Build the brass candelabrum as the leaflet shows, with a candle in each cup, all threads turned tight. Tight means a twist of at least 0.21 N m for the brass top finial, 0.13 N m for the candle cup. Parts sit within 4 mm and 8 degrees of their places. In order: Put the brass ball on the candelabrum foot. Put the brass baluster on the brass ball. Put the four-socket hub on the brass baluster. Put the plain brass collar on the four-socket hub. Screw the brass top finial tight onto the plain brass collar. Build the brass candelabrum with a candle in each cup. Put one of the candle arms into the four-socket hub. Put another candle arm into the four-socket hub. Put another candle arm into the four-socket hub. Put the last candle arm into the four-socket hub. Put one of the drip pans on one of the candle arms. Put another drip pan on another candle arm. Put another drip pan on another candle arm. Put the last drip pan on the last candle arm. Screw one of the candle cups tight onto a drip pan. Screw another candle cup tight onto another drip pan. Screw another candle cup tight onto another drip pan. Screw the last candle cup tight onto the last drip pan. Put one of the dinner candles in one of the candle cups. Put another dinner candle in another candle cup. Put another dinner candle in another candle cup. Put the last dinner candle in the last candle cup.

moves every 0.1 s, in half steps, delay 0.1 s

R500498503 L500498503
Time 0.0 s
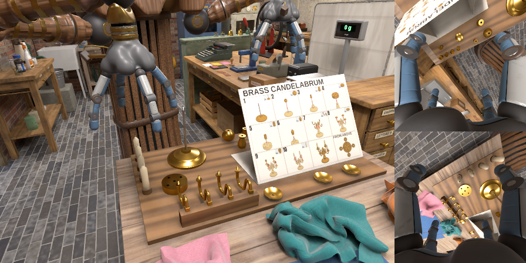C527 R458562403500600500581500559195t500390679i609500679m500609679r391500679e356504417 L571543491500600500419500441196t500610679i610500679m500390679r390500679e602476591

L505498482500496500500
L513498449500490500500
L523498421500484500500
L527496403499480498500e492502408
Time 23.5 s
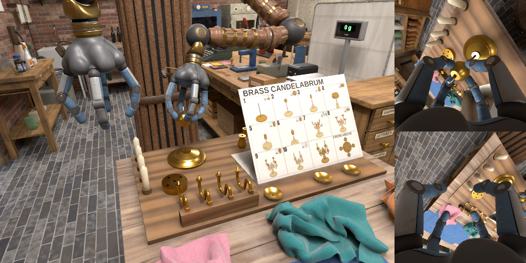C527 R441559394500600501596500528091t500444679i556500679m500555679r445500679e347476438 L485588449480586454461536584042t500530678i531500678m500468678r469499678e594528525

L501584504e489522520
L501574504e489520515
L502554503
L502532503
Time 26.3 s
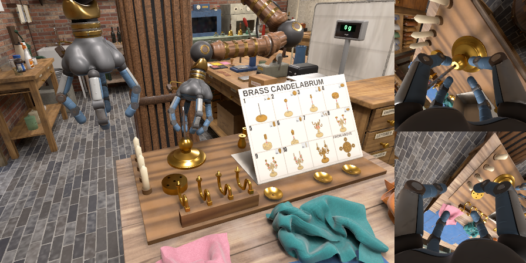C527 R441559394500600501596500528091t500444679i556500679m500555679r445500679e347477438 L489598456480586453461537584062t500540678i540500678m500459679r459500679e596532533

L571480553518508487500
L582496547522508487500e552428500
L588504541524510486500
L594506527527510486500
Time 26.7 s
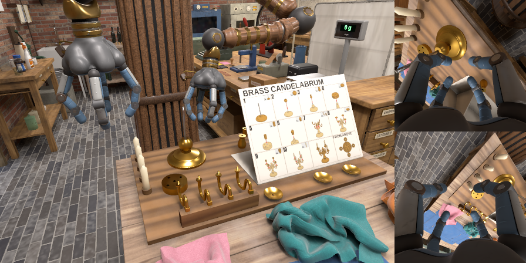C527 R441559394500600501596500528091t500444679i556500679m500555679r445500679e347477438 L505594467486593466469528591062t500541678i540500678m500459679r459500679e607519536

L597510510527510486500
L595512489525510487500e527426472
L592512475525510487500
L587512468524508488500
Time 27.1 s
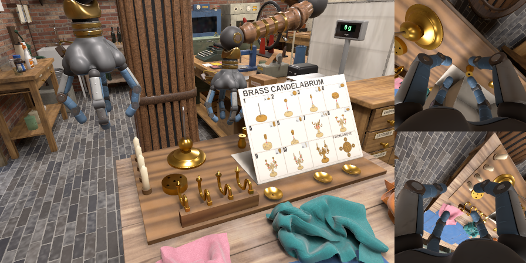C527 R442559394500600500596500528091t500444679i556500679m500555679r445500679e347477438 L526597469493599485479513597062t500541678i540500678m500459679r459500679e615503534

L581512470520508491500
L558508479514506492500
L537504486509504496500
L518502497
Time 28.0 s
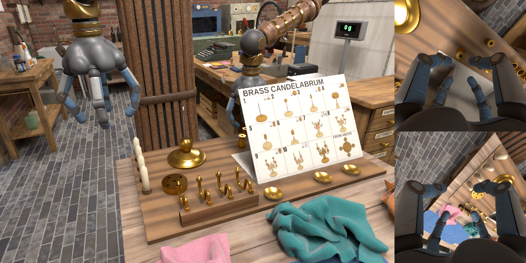C527 R441559394500600500596500528091t500444679i556500679m500555679r445500679e347477438 L543600463499600500485500599062t500541678i540500678m500459679r459500679e616493528

L488524514500500497500t500490500i490500500m500511500r510500500e489514488
L486530515t500496499i494500498m500506498r506500498e489516488
L485530513t500500501i500500501m500501500r501500500e490518492
L489534512t500498500i498500500m500503500r503500500
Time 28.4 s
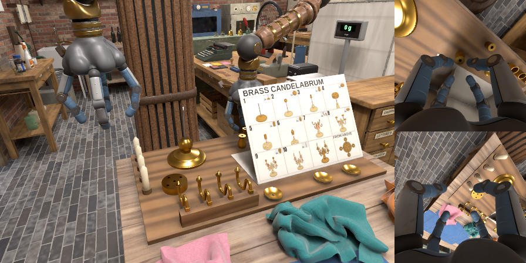C527 R442559394500600501596500528091t500444679i556500679m500555679r445500679e347476438 L541604464500600500485500599048t500533678i534500678m500466679r466500679e615496527

L492538510t500496499i495500499m500506499r506500499
L495538506t500488495i482500493m500518493r517500493
L498534504t500498501i498500501m500502501r501500501
L501518502t500497499i496500498m500505498r505500498
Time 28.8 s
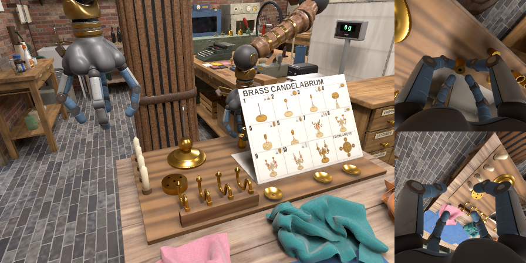C527 R441559394500600501596500528091t500444679i556500679m500555679r445500679e347476438 L539613466500600500485500599039t500530677i529500676m500472677r472500677e613501527

Lt500505503i507500504m500492504r493500504
L500498503t500502501m500495502
hold
Lt500499501i500500501m500500501r500500501
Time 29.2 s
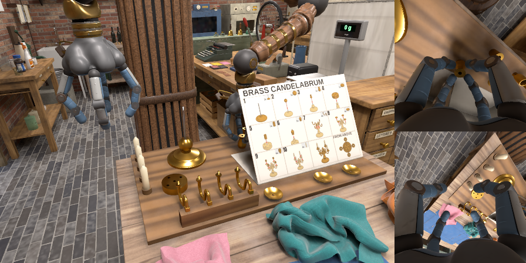C527 R442559394500600501596500528091t500444679i556500679m500555679r445500679e347476438 L539615466500600500485500599040t500530678i529500678m500471678r472500678e612502527

Lt500496500i496500500m500504500r504500500
Lt500495500
Lt500495500i495500500m500505500r505500500
Lt500495500i495500500m500504500r504500500
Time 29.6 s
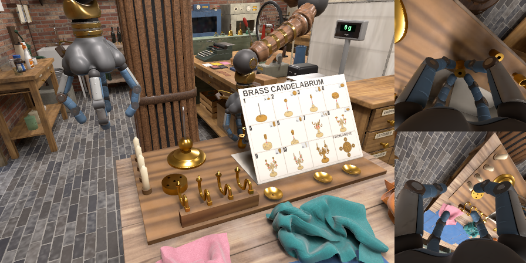C527 R442559394500600501596500528091t500444679i556500679m500555679r445500679e347476438 L539615466500600500485500599034t500527679i527500679m500473679r473500678e612503527

Lt500495500i495500500m500504500r504500500
Lt500495500i495500500m500505500r505500500
Lt500495500i495500500m500505500r505500500
Lt500495500i495500500m500505500r505500500
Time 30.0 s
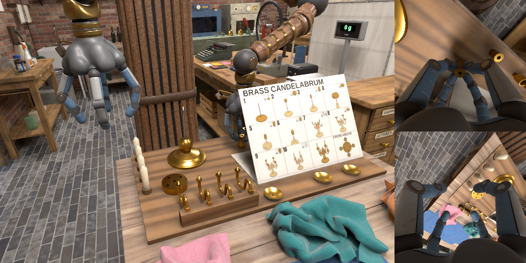C527 R441559394500600501596500528091t500444679i556500679m500555679r445500679e347476438 L539615466500600500485500599024t500521679i522500679m500478679r478500679e612503527

Lt500495500i495500500m500505500r505500500
Lt500501500i494500500m500505500r505500500
Lt500501500i499500500m500501500r505500500
Lt500495498i494500497m500506497r505500497
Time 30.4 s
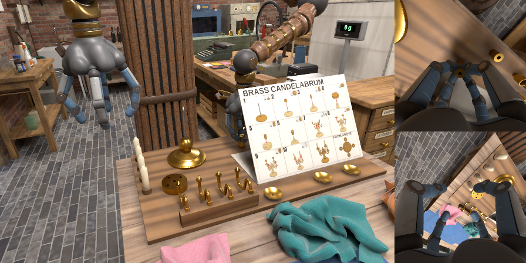C527 R441559394500600501596500528091t500444679i556500679m500555679r445500679e347476438 L539615466500600500485500599017t500519679i518500680m500482680r482500680e612503527

Lt500489495i487500492m500513492r513500492
Lt500488494i484500490m500515491r515500490
hold
Lr513500492
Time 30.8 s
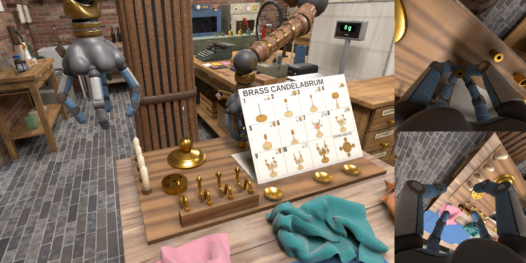C527 R442559394500600501596500528091t500444679i556500679m500555679r445500679e347476438 L539615466500600500485500599013t500516679i517500679m500483678r484500678e612503527

hold
Li486499492
L500494503
L498470504
L493444505e510470493
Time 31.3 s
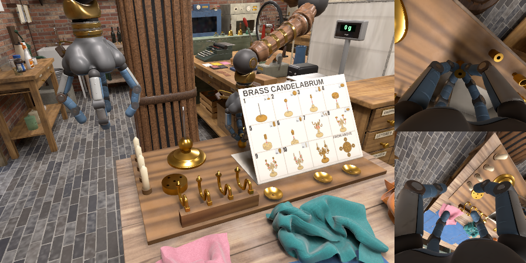C527 R442559394500600501596500528091t500444679i556500679m500555679r445500679e347476438 L539614466500600500485500599013t500516678i517500679m500483678r484500678e612502527

L477426509e507466485
L460420513t500489494i484499491m499516491r515501492e501470477
L444422517t500488493i482499489m499518490r517501490e494478470
L437426518t500486492i480499488m499519488r519501489e489482464
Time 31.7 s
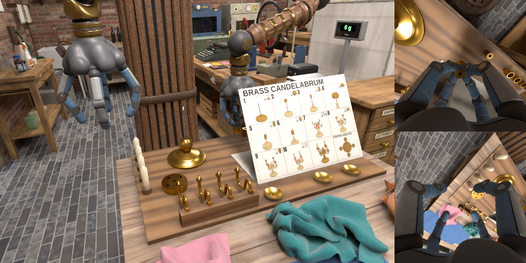C527 R442559394500600501596500528091t500444679i556500679m500555679r445500679e347476438 L533598468500600500485500599013t500516678i517500678m500484678r484500678e614496525

L432426514e481486455
L432426504e475486447
L430430491e466486438
L431434478e459484431
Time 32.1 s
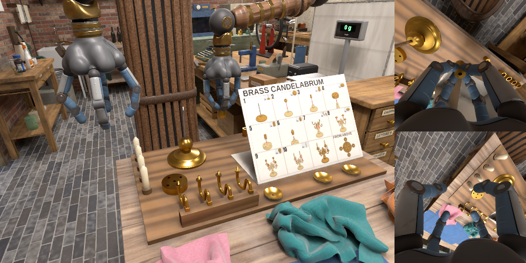C527 R441559394500600501596500528091t500444679i556500679m500555679r445500679e347476438 L518582469500600500485500599013t500516678i516500678m500484678r484500678e610492516

L433438464e452484428
L435442453e448484429
L435446445e443482430
L438448443e444480434
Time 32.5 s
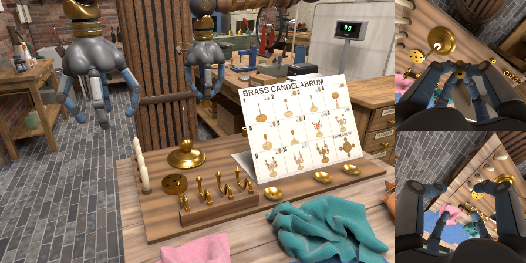C527 R441559394500600501596500528091t500444679i556500679m500555679r445500679e347476438 L503569460501600500485500599013t500516678i516500678m500484678r484500678e600489500

L442450445e446476440
L447454449
L459464463
L475478478
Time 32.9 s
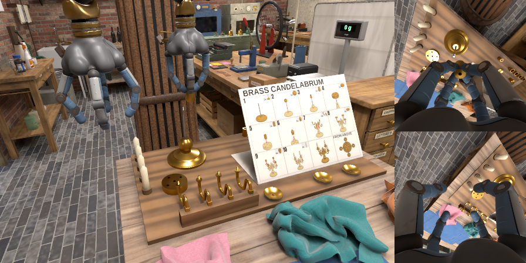C527 R441559394500600501596500528091t500444679i556500679m500555679r445500679e347476438 L490559448501600501485499599013t500516678i516500678m500484678r484500678e588484487

L491488491
Lm499519489r518500490
hold
hold
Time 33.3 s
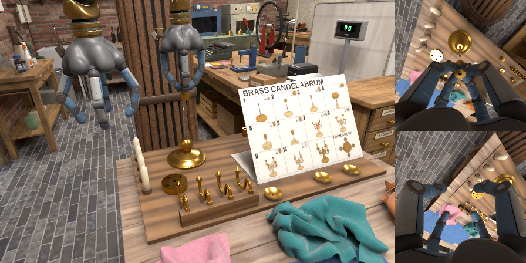C527 R441559394500600501596500528091t500444679i556500679m500555679r445500679e347476438 L488557446500600500485500599013t500516678i516500678m500484678r484500678e584482484

hold
hold
hold
hold
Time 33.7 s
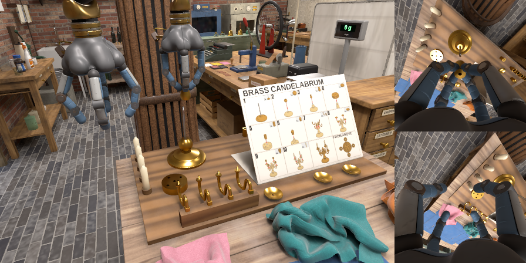C527 R441559394500600501596500528091t500444679i556500679m500555679r445500679e347476438 L488557446500600500485500599013t500515678i516500678m500484678r484500678e584483484

hold
hold
Lt500486492i481498489
L503498505
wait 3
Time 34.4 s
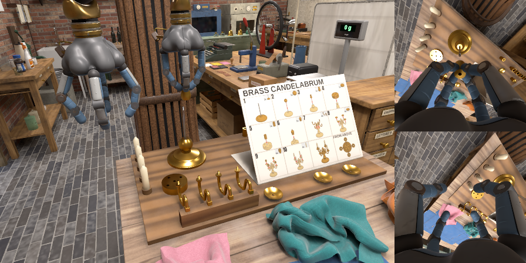C527 R441559394500600501596500528091t500444679i556500679m500555679r445500679e347476438 L488557446500600500485500599013t500515678i516499678m500483678r484500678e585483484

L491512511
L483526517
L484526516
L492520510
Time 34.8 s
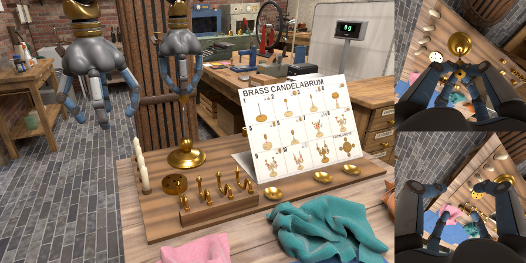C527 R441559394500600501596500528091t500444679i556500679m500555679r445500679e347476438 L486561448500600500485500599013t500515678i516499678m500483678r484499678e583485484

L499514506
L502510503e501502502
L502506503e500500500
L502504503e504502502
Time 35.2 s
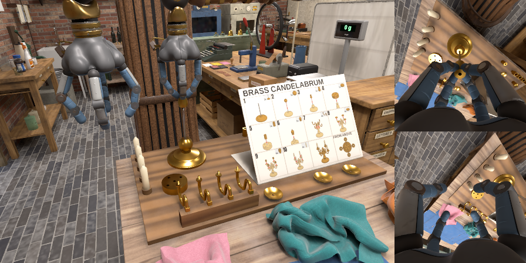C527 R441559394500600501596500528091t500444679i556500679m500555679r445500679e347476438 L485565448500600500485500599013t500515678i516499678m500483678r484499678e583487484

L501502504e501504502
Le500502500
hold
hold
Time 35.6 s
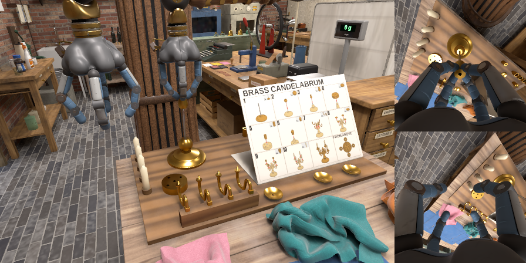C527 R441559394500600501596500528091t500444679i556500679m500555679r445500679e347476438 L485565448500600500485500599013t500515678i516499678m500483678r484499678e583487484

L501528502
L502562503t500485491i481498489r517500490e495530506
L501580504e491540509
L501584502e492542510
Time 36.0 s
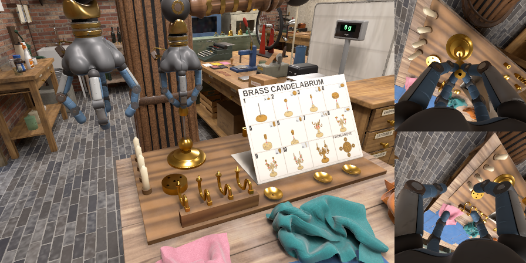C527 R441559394500600501596500528091t500444679i556500679m500555679r445500679e347476438 L485574448500600500485500599012t500515678i516499678m500483678r484499678e582491485

L502582503e491544511
L502574503e491538511
L502552503498500501500e493526507
L501530504e496516505
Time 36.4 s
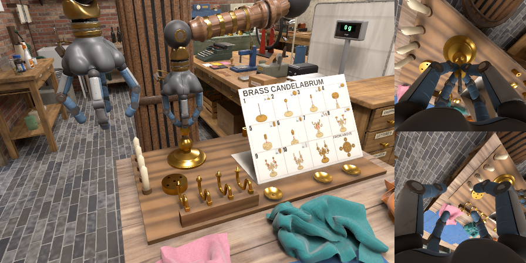C527 R441559394500600501596500528091t500444679i556500679m500555679r445500679e347476438 L485592448500600501485499599012t500515678i516499678m500483678r484499678e580500487

L502512503e497508502
L502502503e497502500
hold
hold
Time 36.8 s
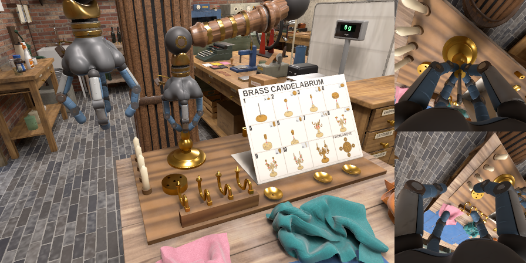C527 R441559394500600501596500528091t500444679i556500679m500555679r445500679e347476438 L485595448500600500485500599012t500515678i516499678m500483678r484499678e579502488

L502500503t500489494i486499493m499515492r513500493
Lt500496498i495500498m500505498r505500498
Lt500501500i501500500m500499500r499500500
Lt500501500m500499500r499500500
Lt500502499i502500499m500498499r498500499
Lt500502499i502500499m500498499r498500499
Lt500506500i506500500m500495500r494500500
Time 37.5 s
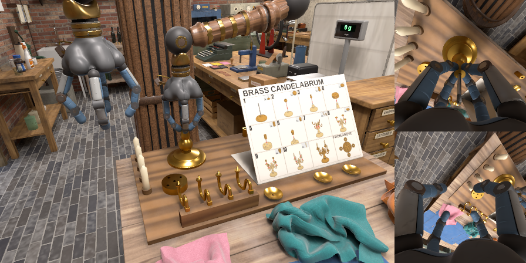C527 R441559394500600501596500528091t500444679i556500679m500555679r445500679e347476438 L485595448500600500485500599017t500517678i518499679m500481679r482499679e579502488

Lt500511500i511500500m500490500r489500500
Lt500509501i509501501m500492501r491501501
Lt500506501
R505502504500498500500
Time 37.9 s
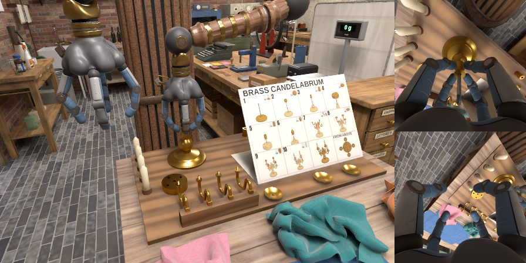C527 R441559394500600501596500528091t500444679i556500679m500555679r445500679e347476438 L485595448500600500485500599034t500527678i527499678m500473678r474499678e579502488

R520520511500486500500
R537540518500470500500 L501498502r499500500
R553558524500460500500
R560568526498454501500
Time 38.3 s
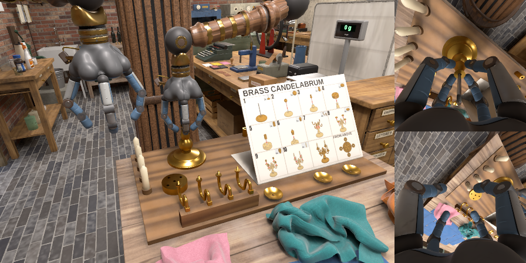C527 R445563396500600501592500539091t500444679i556500679m500555679r445500679e351479437 L485595448500600500485500599037t500529679i529500679m500472679r472500679e579502488

R563570527497452500500e557530480 L502498503
R561570528499452498500e558528481 L501492504
R561568528499452498500e559530483 L500466503
R561570528499452498500 L500436503
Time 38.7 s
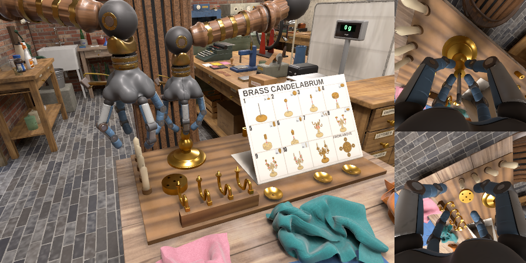C527 R459579401500600501572500569091t500444679i556500679m500555679r445500679e362486433 L485594448500600500485500599037t500529679i529500679m500472679r471500679e579501488

R561570528499452498500 L501414502e512458489
R561568528497452500500 L502402503e511450488
R560566526497454500500 L509400509e517450493
R554560525499458498500 L521414517e524458503
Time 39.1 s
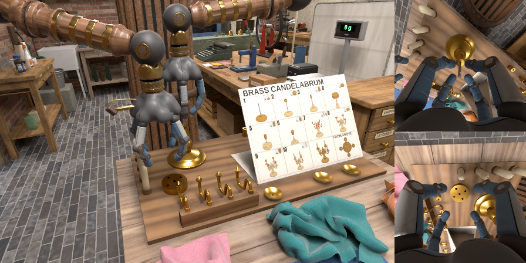C527 R472595406500600501542500591091t500444679i556500679m500555679r445500679e376493430 L485577448500600499485501599038t500529679i529500679m500472679r471500679e582493486

R541544520499468498500 L548464530e545484529
R526526513499480498500 L571516543e562504554
R513510508500490500500 L582542550e569512567
R503502505 L582544550
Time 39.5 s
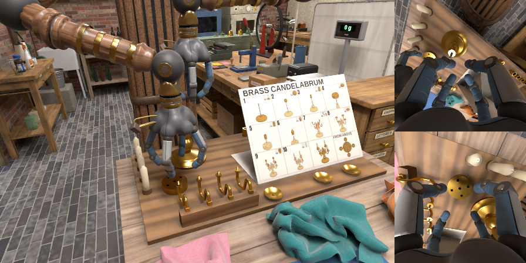C527 R481606410500600500518500598091t500444679i556500679m500555679r445500679e386497429 L495568454500600500485500599038t500529679i529500679m500472679r471500679e592488492

L580546551
L577546551e554512574
L578546548e552504574
L577548547e548504576
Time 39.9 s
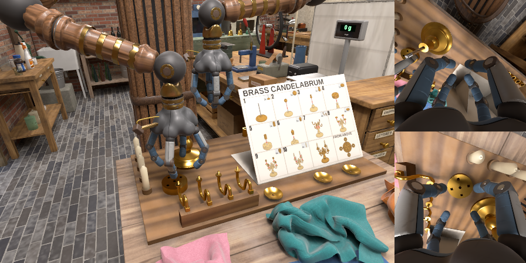C527 R482606410500600501516500599091t500444679i556500679m500555679r445500679e386497429 L513579465499600500485500599038t500529679i529500679m500472679r471500679e606491508

L578550548e544502577
L576548549
L575548548
L574550546
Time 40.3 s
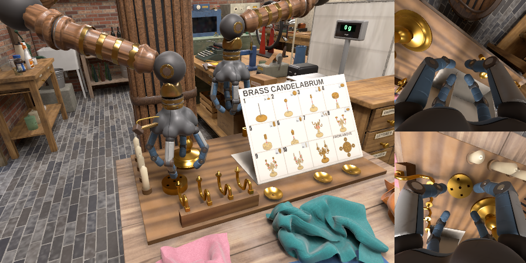C527 R482606410500600501517499599091t500444679i556500679m500555679r445500679e386497429 L530590475500600500485500599038t500529679i529500679m500472679r471500679e616492526

L573550544e525496568
L566548542e521492558
L549536532
L529520521
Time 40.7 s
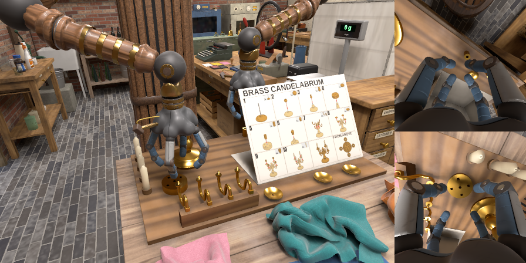C527 R482606410500600500517500599091t500444679i556500679m500555679r445500679e386497429 L546601484499600500485500599038t500529679i529500679m500472679r471500679e623491543

L513508508
L502502503
hold
hold
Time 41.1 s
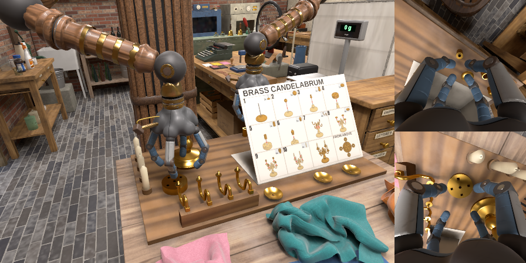C527 R482606410500600501517500599091t500444679i556500679m500555679r445500679e386497429 L550604487500600500485500599038t500529679i529500679m500472679r471500679e624491547

hold
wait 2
R496498501 L494498499
hold
L496498501
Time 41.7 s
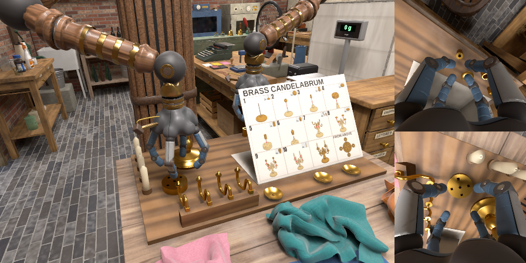C527 R482606410500600500517500599091t500444679i556500679m500555679r445500679e386497429 L550604486500600500485500599038t500529679i529500679m500472679r471500679e624491547

R498500501
hold
R496502501
R488520494
R479542488
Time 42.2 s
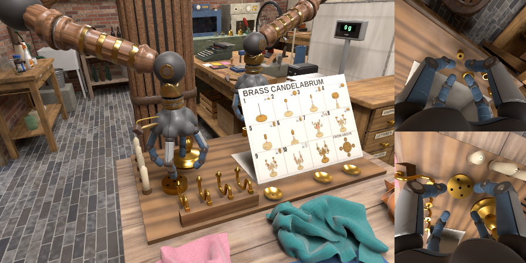C527 R481607410500600501517500599091t500444679i556500679m500555679r445500679e386498429 L549604486500600500485500599038t500529679i529500679m500472679r471500679e623491547

R478554489
R484552491
R490542497
R496530501497500500500e512514504
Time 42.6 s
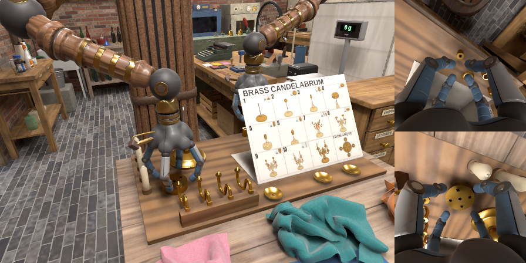C527 R478617407500600501517499599091t500444679i556500679m500555679r445500679e386503432 L549604486500600500485500599038t500529679i529500679m500472679r471500679e624491547

R500518503e511506502
hold
R498498501
hold
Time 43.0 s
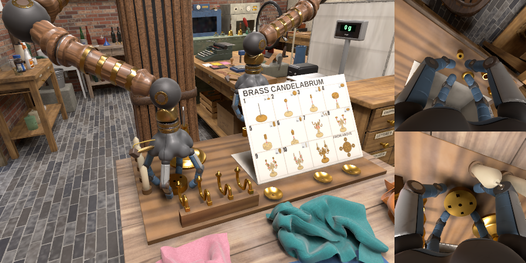C527 R478622407500600500517500599091t500444679i556500679m500555679r445500679e387505432 L550604486500600500485500599038t500529679i529500679m500472679r471500679e623491547

Rt500502500i497500500m500497500r503500500
Rt500505500i495500500m500495500r505500500
Ri495500500m500495500r505500500
Rt500505500i495500500m500495500r505500500
Rt500505500i495500500m500495500r505500500
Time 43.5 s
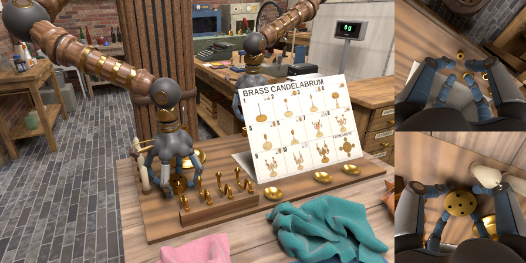C527 R478622407500600500517500599083t500448679i552500679m500551679r449500679e387505432 L549604486500600500485500599038t500529679i529500679m500472679r471500679e623491547

Rt500505500i495500500m500495500r505500500
Rt500505500i495500500m500499500r501500500
Rt500502499i495500498m500495498r505500498
Rt500510496i484500494m500483494r517500494
Rt500518493i473500489m500471489r529500489
